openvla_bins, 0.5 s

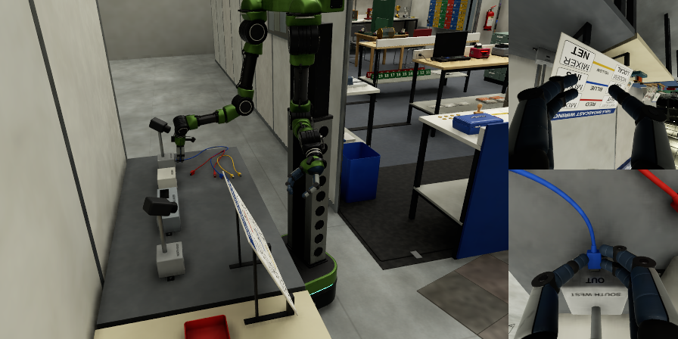R -415 -61 2171, -8 90 42, 27 43 -86, 15, tips 0 -15 144, 12 17 146, -12 16 146. L 156 80 1396, -51 80 -32, 76 25 -60, 44, tips 0 31 145, 12 -30 146, -12 -30 147. Base. Camera 899, -3 -91 -42

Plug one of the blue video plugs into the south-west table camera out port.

126 128 128 128 128 128 0 128 128 128 128 128 128 128 128 128 128 128 128 128 128 128 89 128 128 128 128 128 128 128 128 128 128 128 128
